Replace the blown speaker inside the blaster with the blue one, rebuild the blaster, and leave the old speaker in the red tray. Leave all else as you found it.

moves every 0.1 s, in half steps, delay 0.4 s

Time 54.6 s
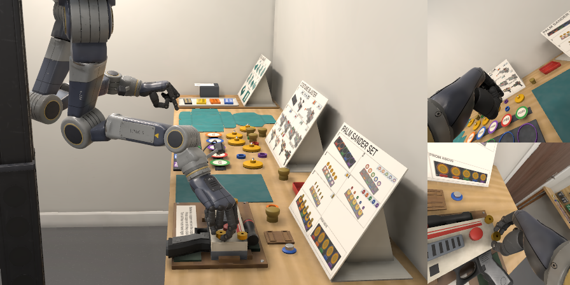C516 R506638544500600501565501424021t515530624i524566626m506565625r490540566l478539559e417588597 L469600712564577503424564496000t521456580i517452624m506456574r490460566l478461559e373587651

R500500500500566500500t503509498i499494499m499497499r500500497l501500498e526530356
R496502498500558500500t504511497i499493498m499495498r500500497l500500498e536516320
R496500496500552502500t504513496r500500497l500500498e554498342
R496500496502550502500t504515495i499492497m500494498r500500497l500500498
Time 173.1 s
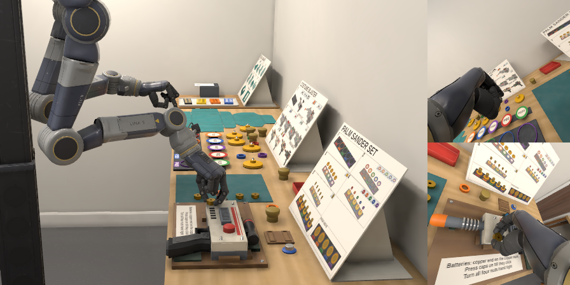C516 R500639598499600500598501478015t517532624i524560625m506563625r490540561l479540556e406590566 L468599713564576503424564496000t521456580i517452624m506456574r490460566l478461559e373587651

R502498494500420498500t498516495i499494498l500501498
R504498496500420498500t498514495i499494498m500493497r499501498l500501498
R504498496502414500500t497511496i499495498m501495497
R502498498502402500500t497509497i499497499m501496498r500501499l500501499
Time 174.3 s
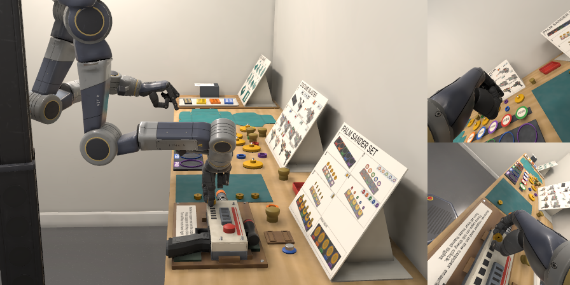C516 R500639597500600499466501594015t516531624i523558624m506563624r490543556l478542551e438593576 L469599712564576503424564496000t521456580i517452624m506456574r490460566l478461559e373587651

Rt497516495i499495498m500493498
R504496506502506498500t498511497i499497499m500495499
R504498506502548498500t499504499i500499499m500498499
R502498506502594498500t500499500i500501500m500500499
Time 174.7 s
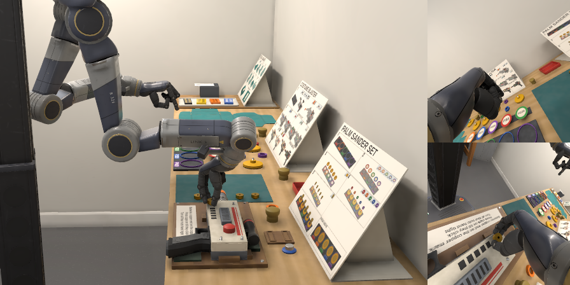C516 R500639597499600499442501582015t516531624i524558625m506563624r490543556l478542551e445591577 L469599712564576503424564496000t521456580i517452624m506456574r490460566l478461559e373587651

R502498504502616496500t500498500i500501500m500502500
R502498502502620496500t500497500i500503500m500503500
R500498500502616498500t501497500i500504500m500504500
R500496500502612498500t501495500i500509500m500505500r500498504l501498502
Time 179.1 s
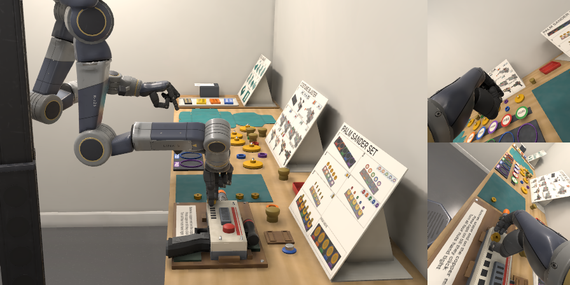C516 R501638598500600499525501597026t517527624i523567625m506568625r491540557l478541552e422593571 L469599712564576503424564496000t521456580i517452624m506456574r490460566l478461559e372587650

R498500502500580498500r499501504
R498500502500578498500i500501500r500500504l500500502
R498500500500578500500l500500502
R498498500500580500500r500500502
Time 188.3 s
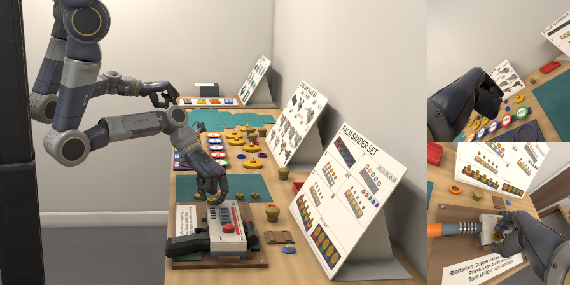C516 R500638598501600501573500431025t515527624i524567625m506566625r490540566l479539559e419593567 L469599712564576503424564496000t521456580i517452624m506456574r490460566l478461559e373587651

R494500498500404504500t501511496i499496498m500493497r500500497l500500498
R494498498502384502500t501518493i499492497m500490496l501500497
R496496498500388500500t500516494r500500497
R498496498500398498500t499516495i499493499m500490497r500500497l501501497
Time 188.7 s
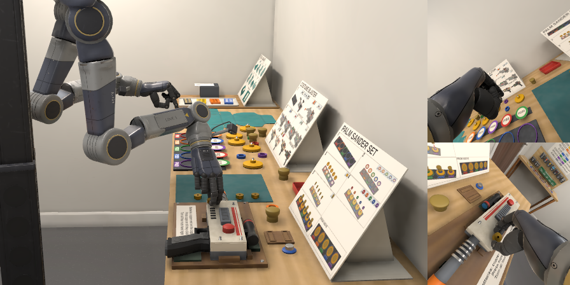C516 R501638598500600500542500409020t516530624i524565626m506565625r490540566l479539559e432593569 L469600713564577503423564496000t521456580i517452624m506456574r490460566l478461559e372587651

R500498498500408498500i499493498e438482486
R502496498500414498500r500500497l500501498
R502496498502418498500i499495498r500500497l500500498
R500498496502420498500
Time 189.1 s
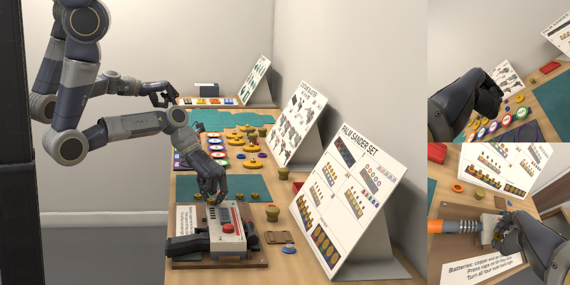C516 R500638598498600500597502477015t517533623i524562625m507564625r490540562l479540555e407590567 L468599712564576503424564496000t521456580i517452624m506456574r490460566l478461559e373587651

R500498496500420498500r500501497l500501498
R500498498500420500500
R502496498502418500500
R502496498502408500500t497516494m499491496r500501499l500501499
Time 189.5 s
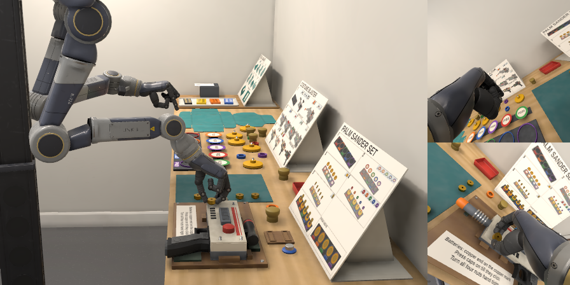C516 R500638598499600499595501531015t517532624i523562624m507564625r490540559l479540553e403589565 L469600712564576503424564496000t521456580i517452624m506456574r490460566l478461559e373587651

R502498500502396500500
R502498502502388502500
R502496502502384502500r499501499
R504496502502382502500
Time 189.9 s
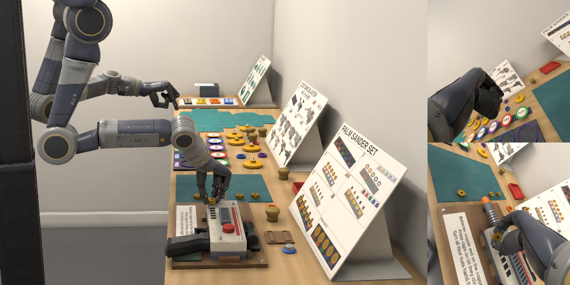C516 R500638598500600499550501587015t518532624i523562624m506563625r490541557l478542552e412592567 L469599712564576503424564496000t521456580i517452624m506456574r490460566l478461559e373587651

R502496504502382502500
R502494504500416502500
R502494502500464502500
hold
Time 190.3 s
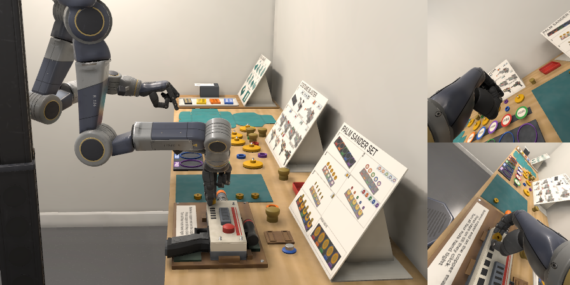C516 R500638597500600500466500594015t517532624i523562624m506563624r490542556l478542551e435593575 L469599712564576503424564496000t521456580i517452624m506456574r490460566l478461559e373587651

R500496504500498500500
Rt496516495r500501500
R500496504500502500500t496515495m500492497
R500496504500536500500t498507498i500498500m500497499
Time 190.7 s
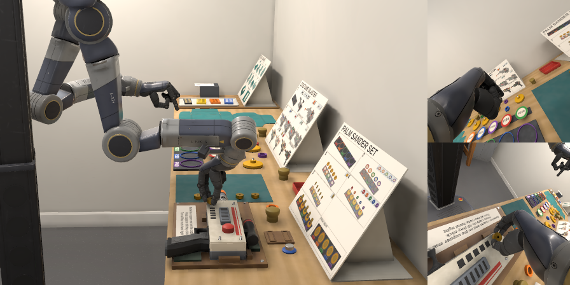C516 R500638597500600500442500581015t517532624i523562624m506563625r490542556l478542551e445591577 L469599712564576503424564496000t521456580i517452624m506456574r490460566l478461559e373587651

R500496504500584500500t501500500i500501500m500501500r500499500
R500498504500612500500t500498500i500502500m500502500
R500498502500620500500t500498500i500503500m500503500
R498498500500618500500t500498500i500504500m500504500
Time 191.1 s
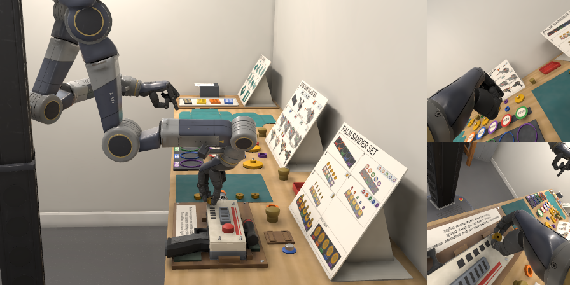C516 R500638597500600500450500587016t517532624i523562624m506563625r490543556l478542551e442592577 L469599712564577503424564496000t521456580i517452624m506456574r490460566l478461559e373587651

R496498498500616498500
R496498500500606498500t501499500i500501500e406480466
R496498502502592498500t500498500m500501500r500499502l500499501
R498500502502582500500t499497500i500501500m500501500r500498503l500500503
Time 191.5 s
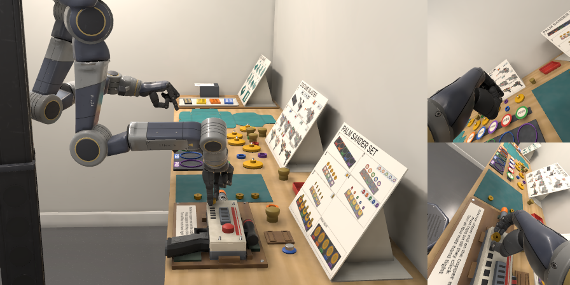C516 R501638598499600499533501594023t516528624i524565625m506567625r490542556l478542551e420593570 L469599712564576503424564496000t521456580i517452624m506456574r490460566l478461559e373587651

R498502502500578500500i500502501r500499506l500499504
R498500500498580500500t498498500i500503501m500501500
R498498500500580498500r500500503l501498505
R500500500500582498500r500500502l501498503
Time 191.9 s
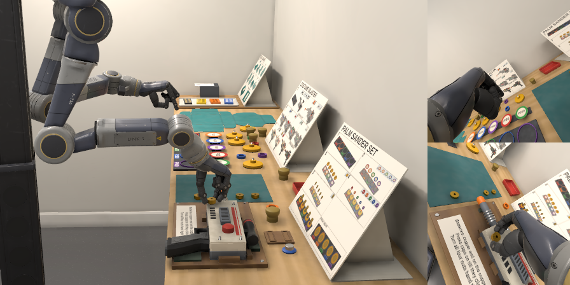C516 R500638598499600500587501549027t517526624i524567625m506569625r490541558l478541552e405589565 L469599712564576503424564496000t521456580i517452624m506456574r490460566l478461559e373587651

R500500500500584500500r500500502l501499503
R500498498500590500500t500503500i500496500m500497500r500500503l500500502
R500500498498602500500t500505500i500495500m500496500
R502500498498612500500i500495500m500496500l500500501
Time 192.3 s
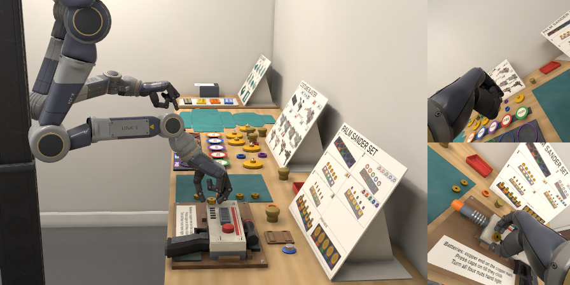C516 R500638598499600500599501483030t515524624i524569625m506570625r490540563l479539558e404589565 L469599712564576503424564496000t521456580i517452624m506456574r490460566l478461559e373587651

R502500498498618500500t500504500i500496500m500496500r500500501
R498498496500608502500t499500500i500499500m501500500
R498496498500530502500t501507498i499496499m500498499r500500499l501500499
R496498500500438504500t501515496i499493498m500495498r500500497l501500497
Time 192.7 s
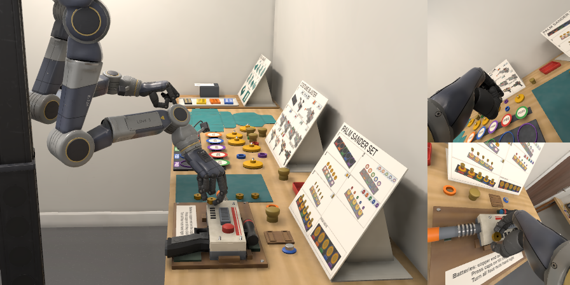C516 R501638598501600500567500425022t515528624i524565626m506566625r490540566l478539560e422593568 L469599712564576503424564496000t521456580i517452624m506456574r490460566l478461559e373587651

R492500498500392504500t502520494i499490497m499491497
R494498496500382502500r500500497
R496498496500392500500i499491497m500491497r500500497l501500497
R498500496500404498500t499516494e420480488
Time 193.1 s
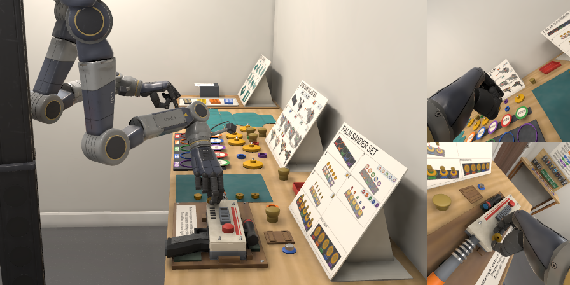C516 R501638598500600500549500413017t516531624i523562625m506564624r490540565l479539559e429593569 L469600713564577503424564496000t521456580i517452624m506456574r490460566l478461559e372587650

R500500496500410498500m500490496r500500497
R500500496500416498500r500501497l500500498
R502498496500420498500
R502498496502420500500
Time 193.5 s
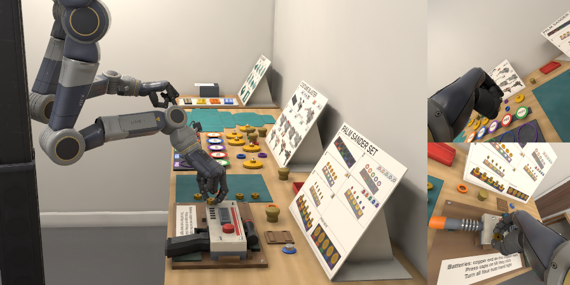C516 R500638598499600500597501475015t517533624i524560625m506564625r490540561l479539555e406590566 L468599712564576503424564496000t521456580i517452624m506456574r490460566l478461559e373587651

R502498496502418500500t498517494i498494498m500492497r500501498l500501498
R502498496502418498500
R504498496502414498500
R504498498502402500500i499493498r499501499l500501499
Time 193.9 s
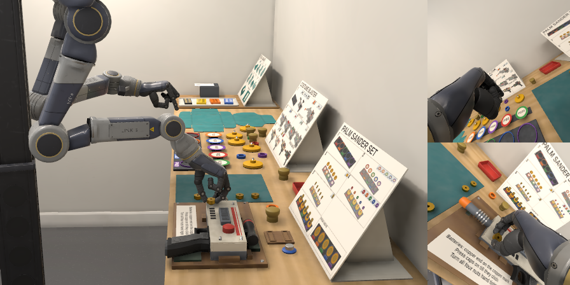C516 R500638598499600499593502536014t517532624i524560624m506563624r490541558l479539553e403589565 L469599713564576503424564496000t521456580i517452624m506456574r490460566l478461559e373587651

R504498498502392500500
R504498500502386500500
R504498502502382500500t498512496i499495498m500494498
R504498502502380500500t499504499i499499499m500498499
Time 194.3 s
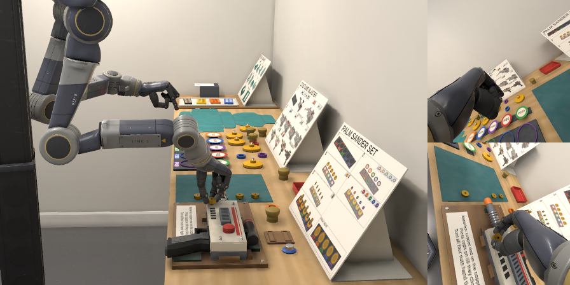C516 R500638598499600499552502586015t517532624i523560625m506563624r490541557l479541552e414592568 L468599712564576503424565496000t521456580i517452624m506456574r490460566l478461559e373587651

R504496504502402502500t500499500i500501500m500501500
R504496504502488502500t500498500i500503500m500503500
R502498504502574500500t499497499i500503500m500504500
R498498502502612498500t498497500i500505500m500505500r500500501l500499501
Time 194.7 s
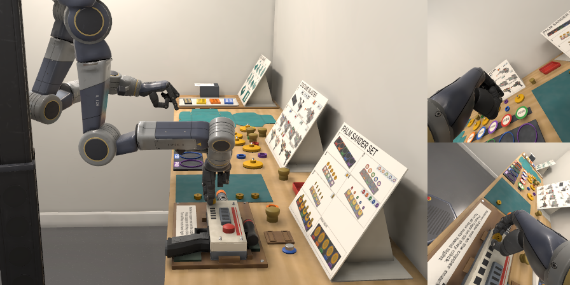C516 R500638597500600499468501595016t517531624i524560624m506563624r490542556l478541551e437593576 L469599712564576503424564496000t521456580i517452624m506456574r490460566l478461559e373587651

R496498500502618498500t497496500i500506500r501498503
R498498500502616498500t497496501i500505501m500502501r500499506l501498505
R500498500500612498500t498498501m500501501l501499504
R500498502500600498500r500500503e418480472
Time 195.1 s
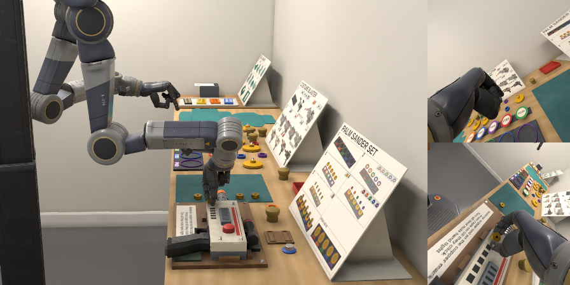C516 R501638598499600499510501599025t517527624i524565625m506568624r490542557l478541552e430593574 L469599712564576503424564496000t521456580i517452624m506456574r490460566l478461559e372587650

R498498502502586498500r500500502l500500502
R498498500502580498500r500500502
R498498502500578498500r500500502l500500502
R498498502500578498500i500501500r500500502
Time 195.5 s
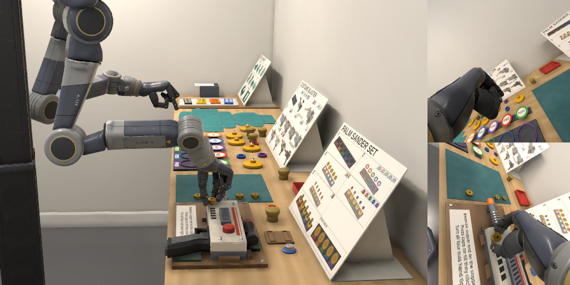C516 R500638598499600499573502568031t515524625i524569626m506569625r490541562l479539556e408591566 L469599712564576503424564496000t521456580i517452624m506456574r490460566l478461559e373587651

R500500500500580500500r500500502l500500502
R500500500500584500500
R502498498500588498500
R502500498500594500500t500506500i500494500m500495500l501500501
